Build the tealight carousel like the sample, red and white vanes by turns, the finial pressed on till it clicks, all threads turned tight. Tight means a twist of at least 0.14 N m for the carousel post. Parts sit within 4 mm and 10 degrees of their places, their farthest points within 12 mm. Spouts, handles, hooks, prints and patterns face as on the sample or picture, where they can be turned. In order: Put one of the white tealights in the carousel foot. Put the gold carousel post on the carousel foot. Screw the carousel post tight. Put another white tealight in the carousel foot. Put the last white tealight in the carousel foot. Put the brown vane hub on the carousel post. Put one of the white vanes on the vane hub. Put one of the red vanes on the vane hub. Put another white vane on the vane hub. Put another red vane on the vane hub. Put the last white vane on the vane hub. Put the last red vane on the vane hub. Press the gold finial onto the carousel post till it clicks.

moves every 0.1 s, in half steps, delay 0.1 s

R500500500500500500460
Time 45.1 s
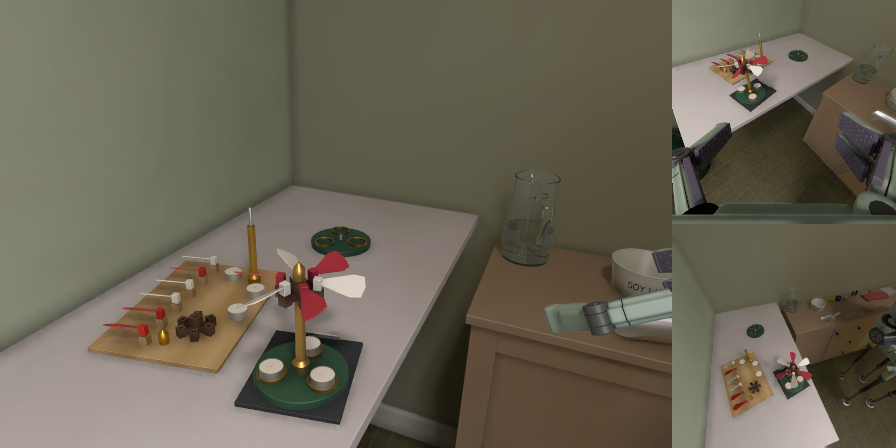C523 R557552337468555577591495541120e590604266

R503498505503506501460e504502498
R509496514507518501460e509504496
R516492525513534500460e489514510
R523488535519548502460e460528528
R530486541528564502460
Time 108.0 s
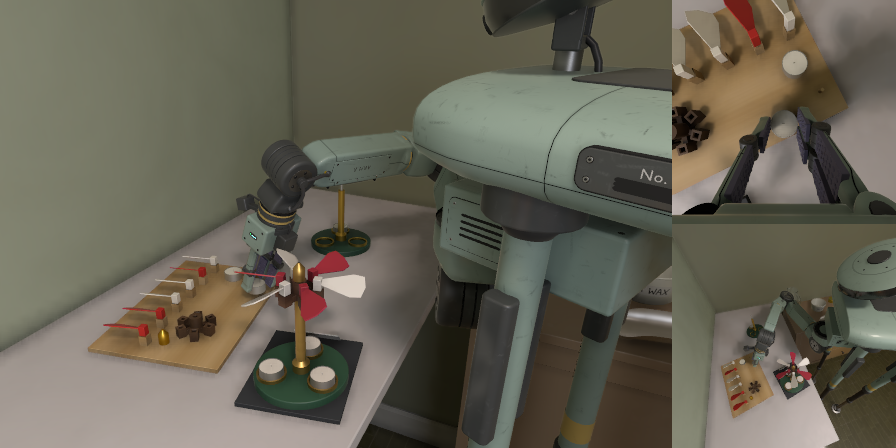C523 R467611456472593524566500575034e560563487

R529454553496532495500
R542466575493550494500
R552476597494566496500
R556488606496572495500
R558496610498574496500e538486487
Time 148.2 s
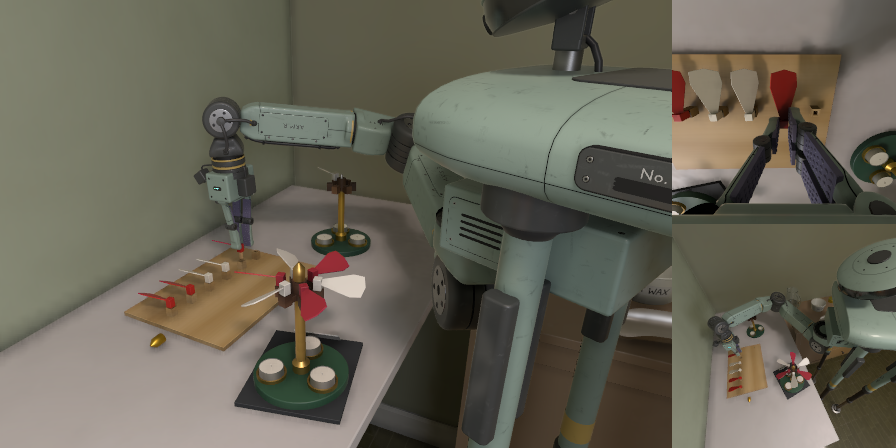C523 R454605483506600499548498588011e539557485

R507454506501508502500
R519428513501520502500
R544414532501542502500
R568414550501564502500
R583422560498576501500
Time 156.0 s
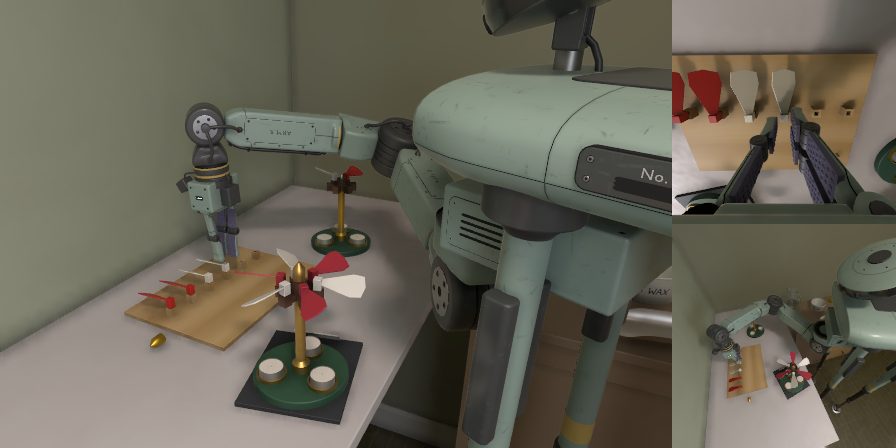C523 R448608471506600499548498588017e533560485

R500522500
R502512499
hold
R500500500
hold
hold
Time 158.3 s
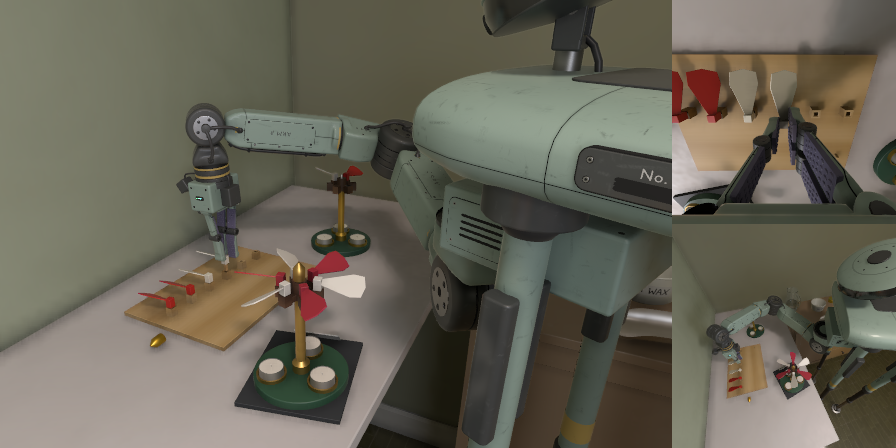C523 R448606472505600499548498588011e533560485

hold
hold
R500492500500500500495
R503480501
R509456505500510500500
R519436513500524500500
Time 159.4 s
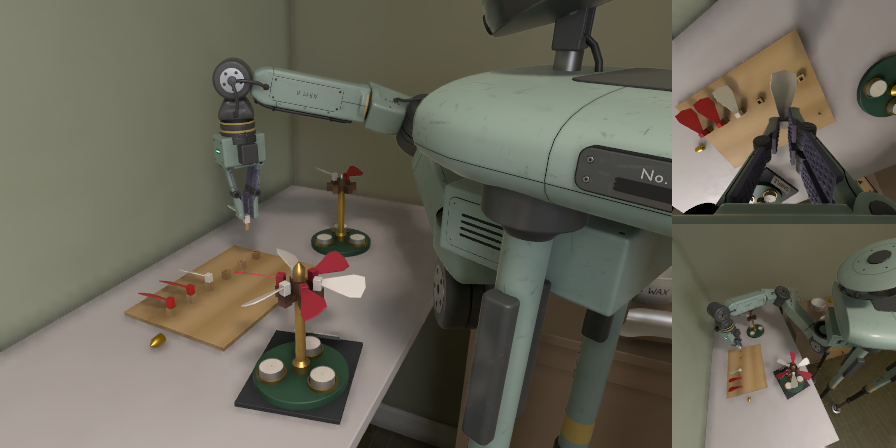C523 R464585483501600499595499531010e549546481

R573462552501594502500e568492495
R573466552501594502500e567496493
R573470552501594502500e568486484
R576470553498594501500e564492486
R578474554498594501500e560498487
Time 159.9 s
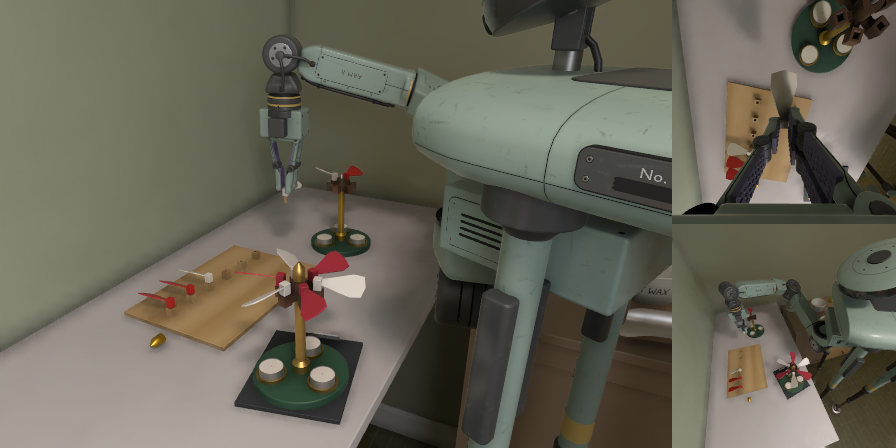C523 R482577495498600499590501456010e567543478

R576480555496594502500e560492481
R576482555496594502500e559480470
R578484554496594502500e555478466
R579488556496592502500e551494476
R576494553496576502500e542514491
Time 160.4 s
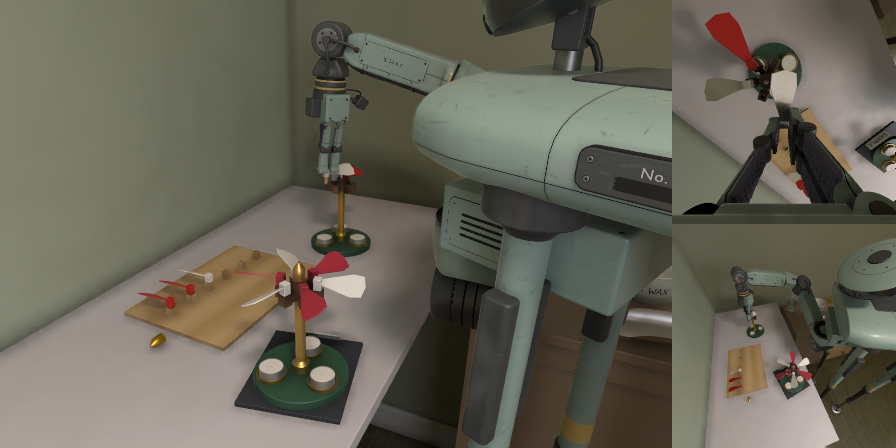C523 R502572509494600498526500404010e582541472

R569502547498558501500e537516494
R549512534497534499500
R526516519499512498500
R510512507
hold
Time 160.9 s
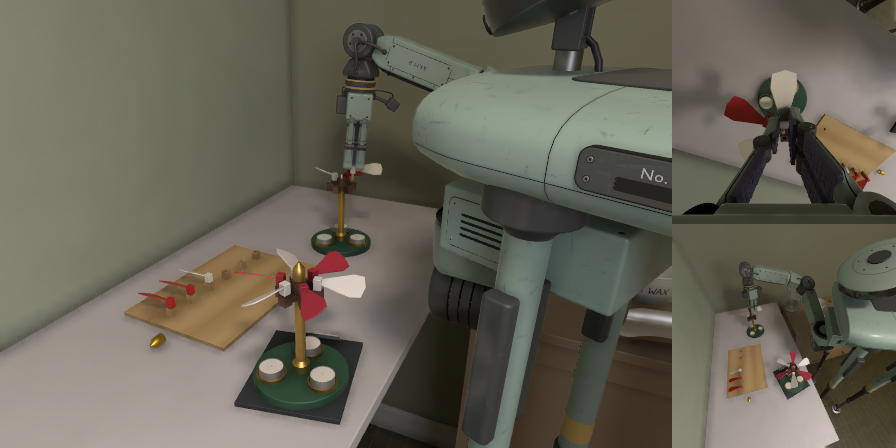C523 R513575517494600498498498400010e588544471

hold
R498502501
R500504504496492502500
R502506508492484502500
R503508505492486502500
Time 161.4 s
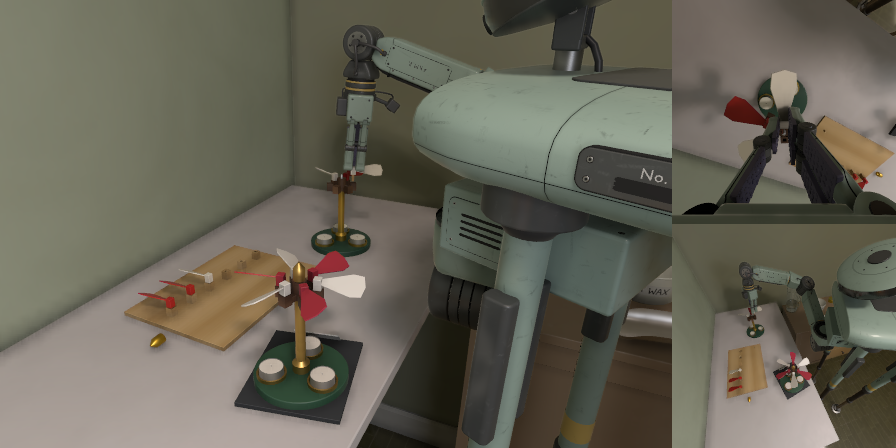C523 R513575517493600495504496400010e587545472

R502510504
R500510500
R499510498500504500500
R499512498500506500500
R499514498500506500500
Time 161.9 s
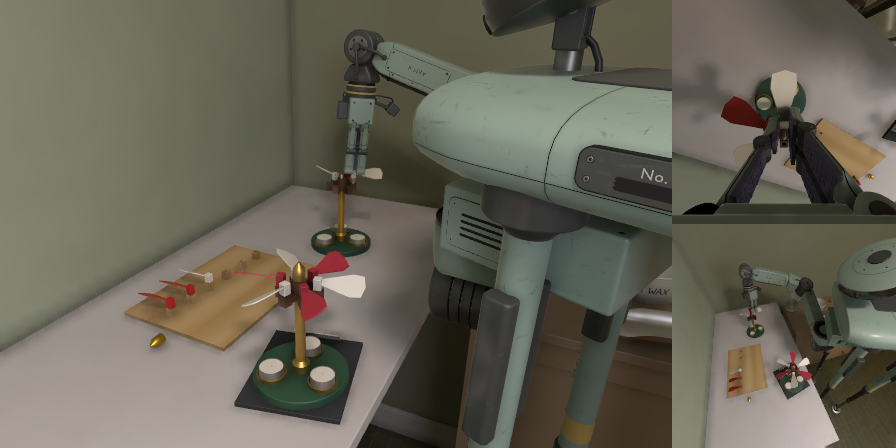C523 R513577518493600494505494400010e587546472

R500514500500506500500
R500516500500506500500
R500518500
R500520500
R500520500497502499500
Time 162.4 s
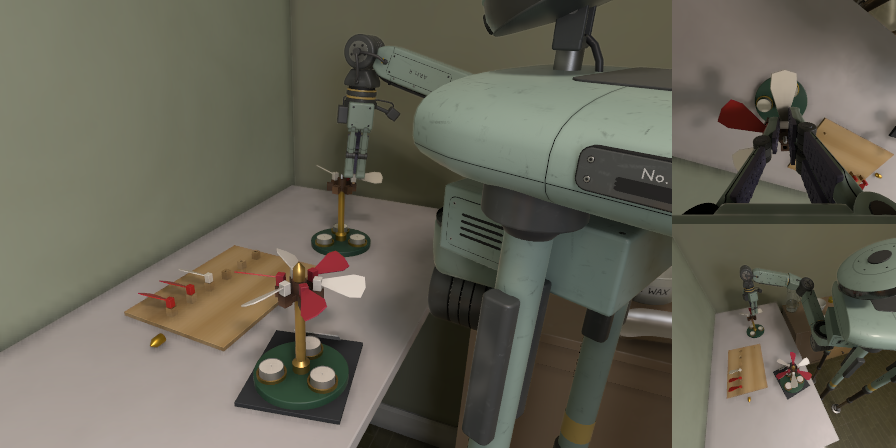C523 R513580517493600495501495400010e588547472

R500520500
R500522500
R499526503
R499528503
R499502503500500500500
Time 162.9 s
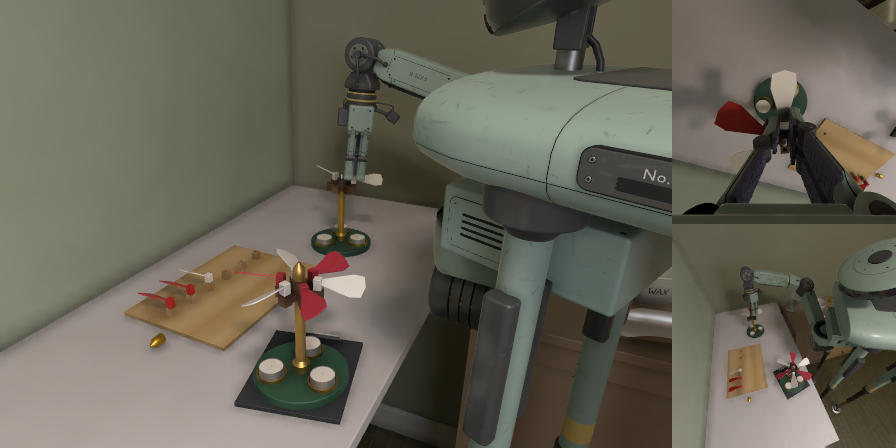C523 R513581517492600494501494400011e589547472

hold
R500502500
hold
hold
hold
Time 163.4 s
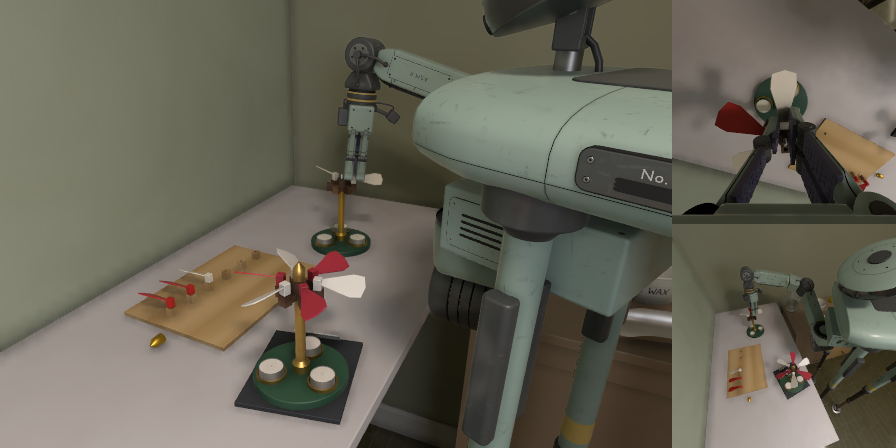C523 R513581517492600494501494400010e589547472

R500502500499500498510
R500502500499500498506
hold
hold
hold
R500488500
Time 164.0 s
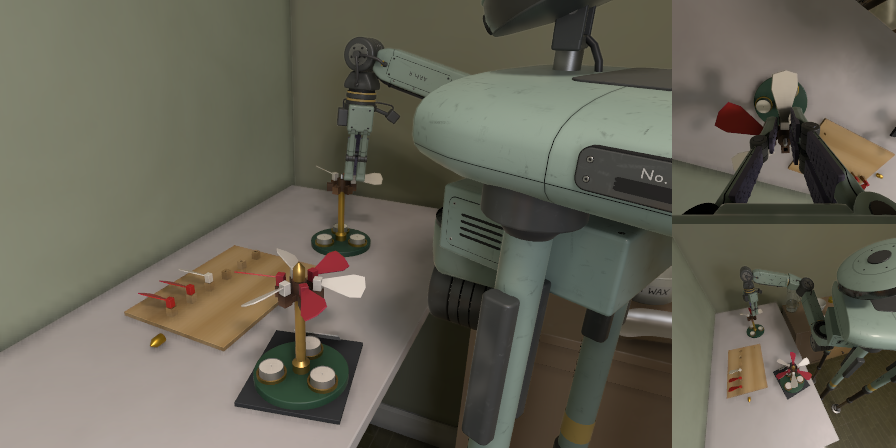C523 R513581517493600494500494400016e589547472

R497472499
R482466486500496500500
R465474468502488499500
R440492447504462500500
R420508429505434502500
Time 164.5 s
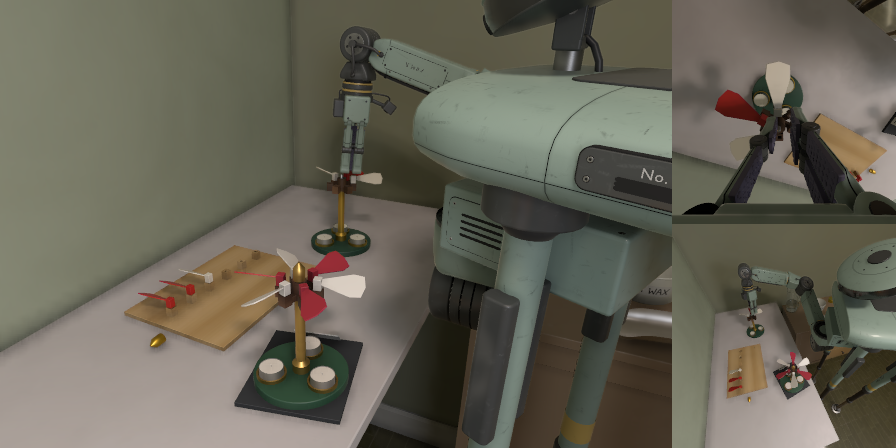C523 R509575513494600494507495400017e584544472

R413522424504416500500
R410528421504406500500e442528536
R411530423504406500500e436532537
R411530423504406503500
R413530422503406501500
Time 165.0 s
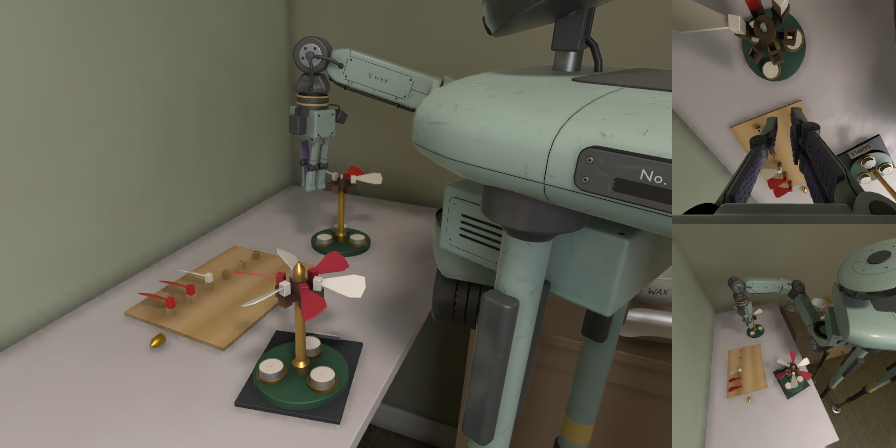C523 R485581493498600496576499435017e569550481

R413532424503406501500
R413532424502404499500
R413532422502404499500
R413532422500406500500
R410532421499404498500
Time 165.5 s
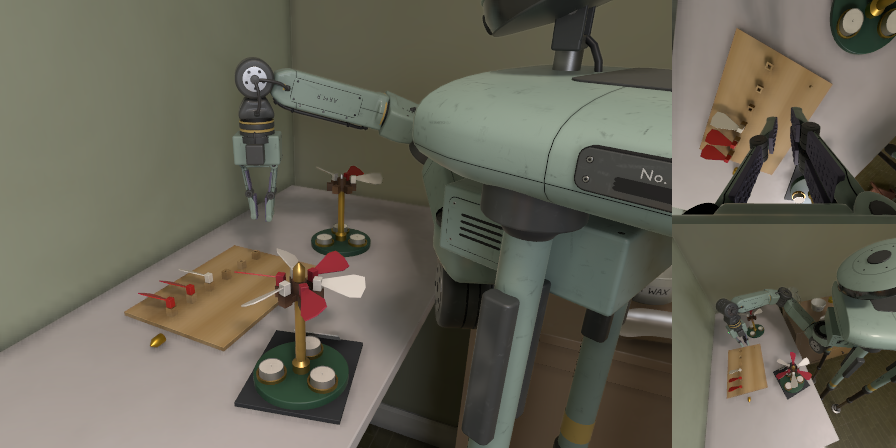C523 R460590470502600497597499525017e543556485

R414536425499404498500e401506487
R417540426497408499500e405508481
R425544434497424499500
R433550441497442499500
R456544463498466501500
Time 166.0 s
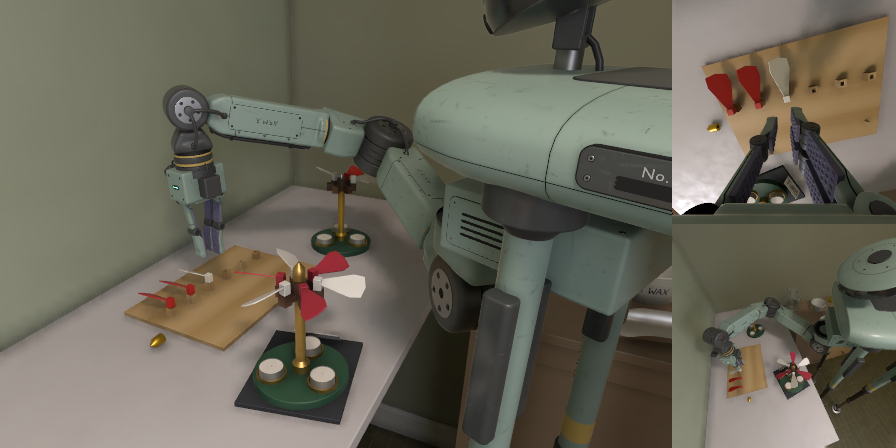C523 R440600454506600499558497581017e518560481

R477536480
R494520496
hold
hold
hold
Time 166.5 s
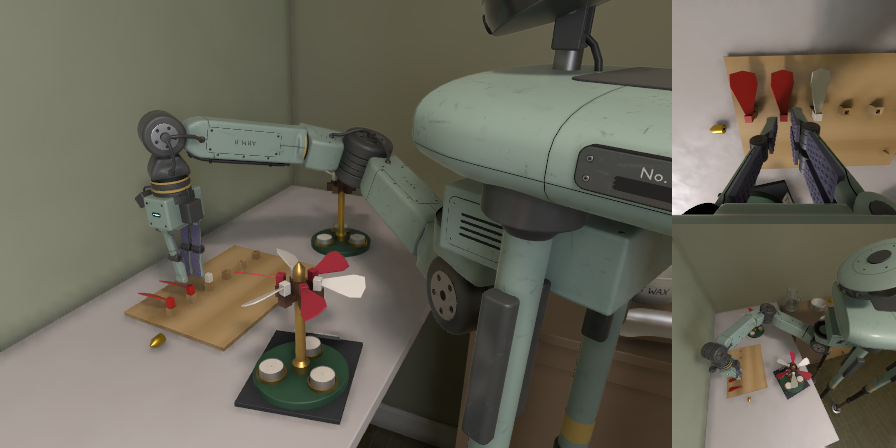C523 R436606450506600499550498587017e515563480

R500512500500498500500
R502526499500496500500
R502528499
R500520500
R500512500
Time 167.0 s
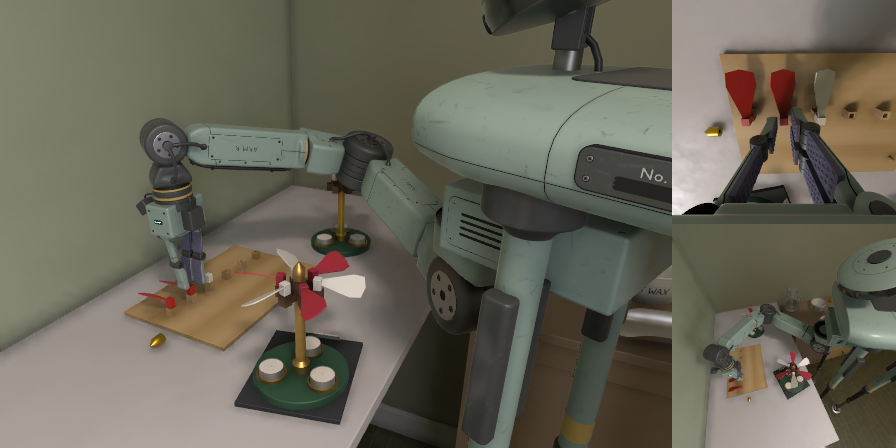C523 R436610450506600499548498588017e516565481

hold
hold
hold
R500500500500500500493
hold
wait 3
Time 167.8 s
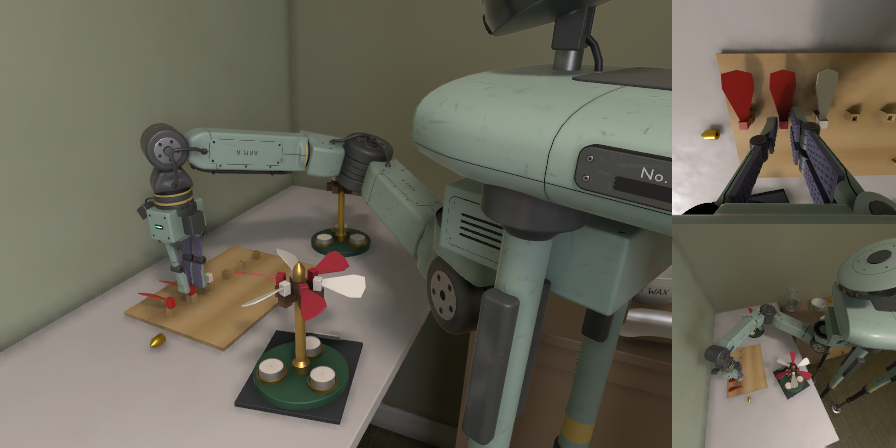C523 R436611450506600499548498588012e516565481

hold
R500496500500500500497
R500492500
R500486500
R500482500
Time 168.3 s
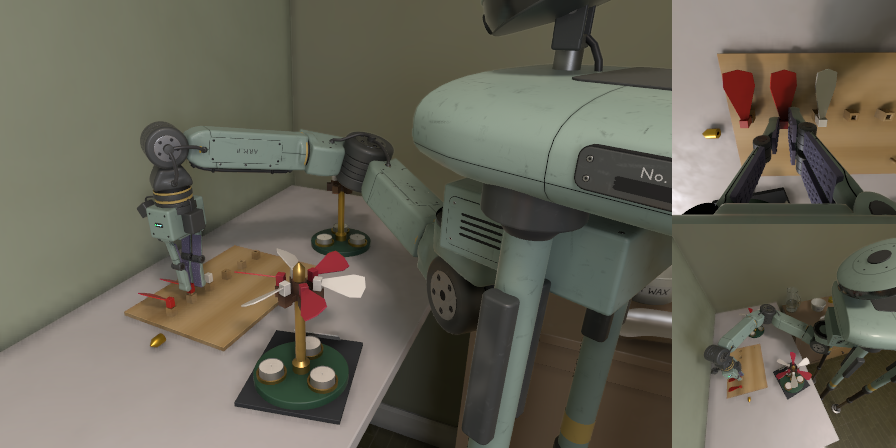C523 R436610450506600499548498588011e516565481

R500480500
R500482500
R500488500
hold
hold
